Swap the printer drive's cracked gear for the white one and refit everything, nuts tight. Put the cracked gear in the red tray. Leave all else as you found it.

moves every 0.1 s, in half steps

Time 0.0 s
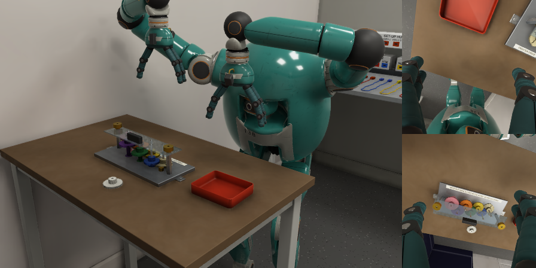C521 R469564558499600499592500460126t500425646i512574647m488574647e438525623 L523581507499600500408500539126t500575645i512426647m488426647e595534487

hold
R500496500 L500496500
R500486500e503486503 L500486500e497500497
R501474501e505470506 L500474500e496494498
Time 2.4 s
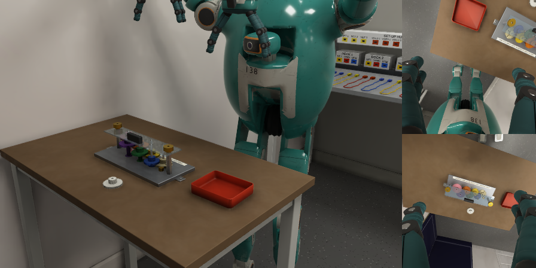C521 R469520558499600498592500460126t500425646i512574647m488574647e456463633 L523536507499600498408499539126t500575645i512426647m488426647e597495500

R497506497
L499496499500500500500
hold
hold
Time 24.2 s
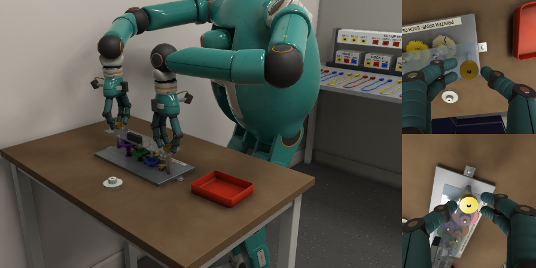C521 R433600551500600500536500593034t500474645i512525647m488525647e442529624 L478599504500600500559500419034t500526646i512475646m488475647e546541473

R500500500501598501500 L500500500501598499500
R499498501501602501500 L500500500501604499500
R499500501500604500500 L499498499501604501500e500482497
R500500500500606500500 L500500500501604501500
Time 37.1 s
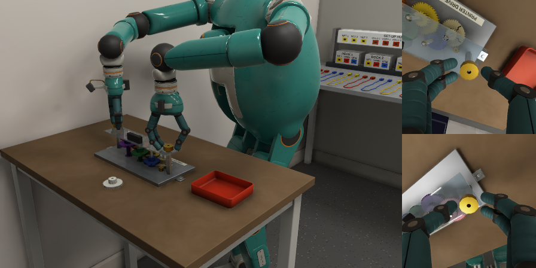C521 R433600552500600500476500597035t500474645i512525647m488525647e442533625 L478599505500600500595500468034t500527646i512475647m488475647e543528471

hold
hold
hold
Rt500505500i500495500m500495500 Lt500495500i500505500m500506500
hold
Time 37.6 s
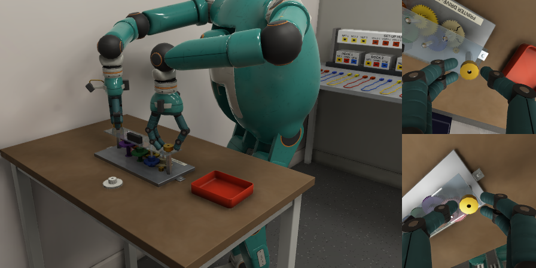C521 R433600552501600500478500597031t500476645i512523647m488523647e443533625 L478599505500600500594500466030t500524646i512477647m488478647e543528471

Rt500505500i500495500m500495500 Lt500495500i500505500m500506500
Rt500505500i500495500m500495500 Lt500495500i500506500m500506500
Rt500505500i500495500m500495500 Lt500499500i500505500m500506500
Rt500499500i500495500m500495500 Li500506500m500506500
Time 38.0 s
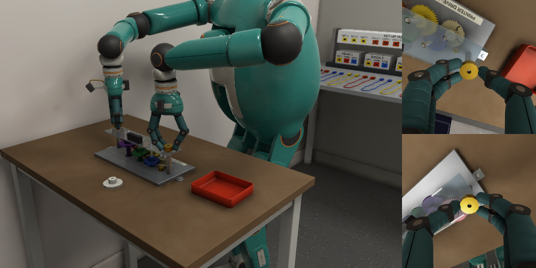C521 R433600551500600500477500597021t500480646i512518647m488518647e443533625 L478599504500600500594500466022t500522646i512482647m488484647e543528471

Rt500499500i500498500m500495500 Lt500498499i500501499m500502499
Rt500505498i500497499m500498499 Lt500491497i500505498m500505498
Rt500513496i500494498m500495498 Lt500484494i500509496m500509496
Rt500515495i500492497m500493497 Lt500481493i500512496m500512495
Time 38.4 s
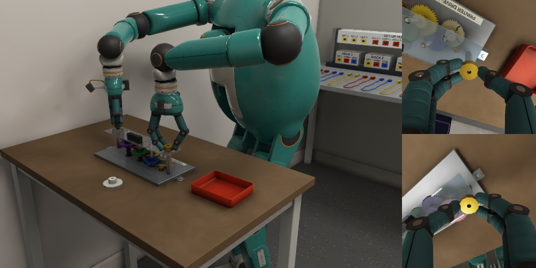C521 R433600551500600500477500597020t500480645i512517647m488517647e443533625 L478599504500600500594500466019t500520645i512483646m488485647e543528471

R500500500500490500500i500492497 L500500500500490500500
R500500503500472500500i500491497m500492497 L500500500500472500500t500484494i500512496
R500500503499446501500 L500498500500448500500
R499500501499420501500t500514495i500490497m500491497 L500498500500420500500
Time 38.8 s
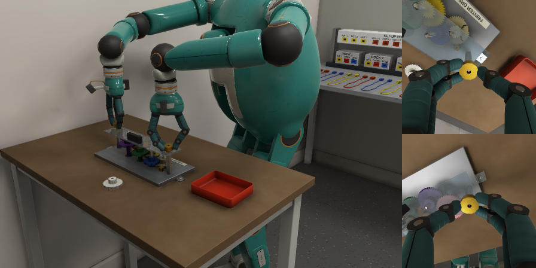C521 R433600551500600500450500587018t500481645i512517647m488516646e442533625 L478599504500600500600500495018t500519645i512484646m488485647e544528471

R499500501500402500500t500515494i500489496m500490496e499490499 L500500500500402500500
R499498501500396500500t500517493i500488495m500489496 L499500501499396501500
R499498501499396499500 L500498500497394500500e499500501
R499500501499396499500 L500498500500396500500
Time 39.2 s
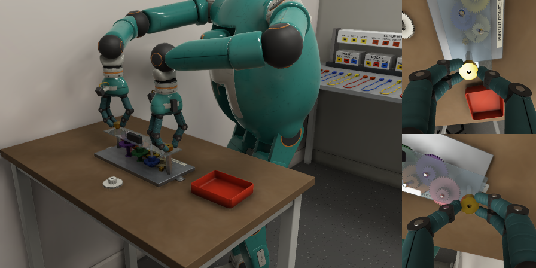C521 R433600551500600500407500536018t500481645i512516646m488516646e442532625 L478599505500600500581500559018t500519645i512484646m488485647e544529471

R499500501500396500500 L500500500500396500500
R500498500500396500500e497492500 L500500500500394500500
R500498500500394500500 L500500500499394499500
R500500500499394499500 L500498500499396499500
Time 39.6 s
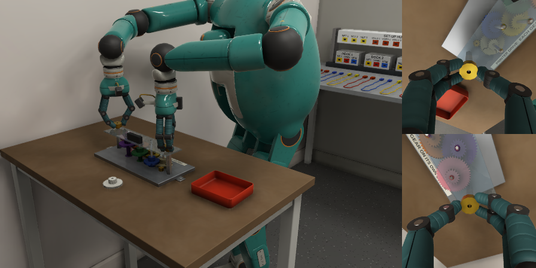C521 R433600552500600500408500460018t500481645i512516646m488516646e442531624 L478599505500600500516500599018t500519645i512484646m488485647e544531471

R499498499499394499500 L500500500499396501500
R500498500499396499500e500492500 L500500500499396501500
R500500500499396499500 L500498500500396500500
R499500499500396500500 L500500500499394499500
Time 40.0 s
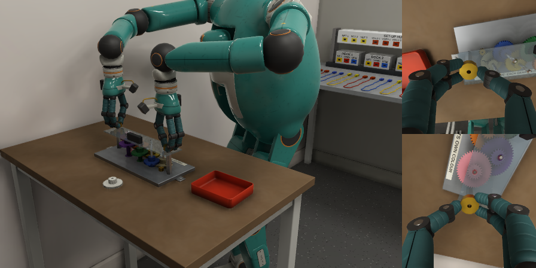C521 R433600552500600500473500404018t500481645i512516646m488516646e442530625 L478599505500600501434500575018t500519645i512484646m488485647e545533471

R500498500500396500500 L500500500499394499500e499500501
R500498500499394499500 L500500500499396501500
R500500500499394499500e497494500 L500500500499396501500
R501500499499396499500 L501498501500396500500
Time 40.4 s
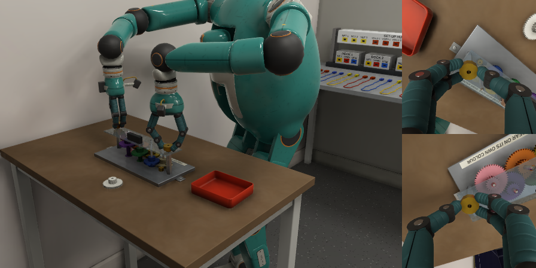C521 R433600552500600500549500413017t500482645i512516646m488516646e442529624 L478599504500600500400500506018t500519645i512484646m488485647e545533472

R501498499499396499500 L500498500500396500500
R501498499500394500500 L500500500499394499500
R501498499499394501500e501494499 L501500501499394499500
R501500499499396499500 L501498501499396501500
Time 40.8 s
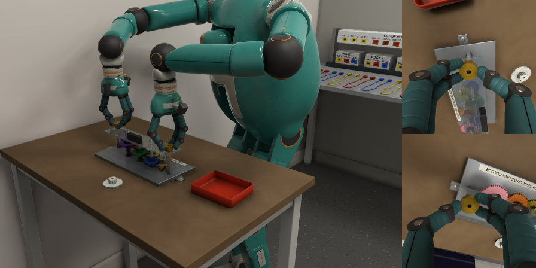C521 R433600551500600500596500473018t500481645i512516646m488516646e442529624 L478599504500600500425500433018t500519645i512484647m488485647e545536472

R503500500499396499500 L501500501499396501500
R503498500499394499500e497494500 L500500500500396500500
R501498501500394500500 L500498500500394500500
R501498501500396500500 L501498501500394500500
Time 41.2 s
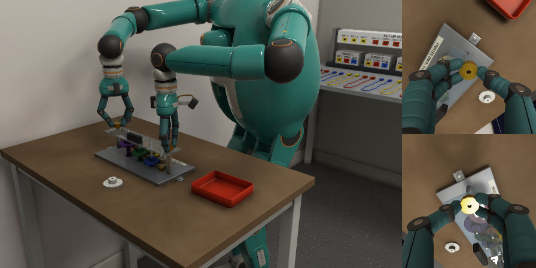C521 R433600551500600500587500550018t500481645i512516646m488516646e442528624 L478599504500600500495500400018t500519645i512484647m488485646e546538472

R501496501500396500500 L500496500500396500500
R501494501499396499500 L500494500499396499500e499502501
R501494501499408499500 L500494500497408500500
R501492501500432500500 L499492501499434501500
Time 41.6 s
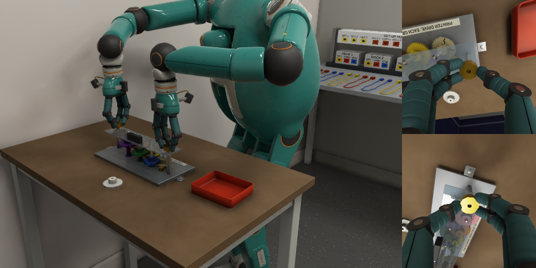C521 R433599551500600500534500594018t500481645i512516646m488516646e442529624 L478599504500600500561500420018t500519645i512483647m488485647e546539473

R501492501500460500500e500488500 L500492500500460500500
R501492501500484500500
L500492500499496501500
hold
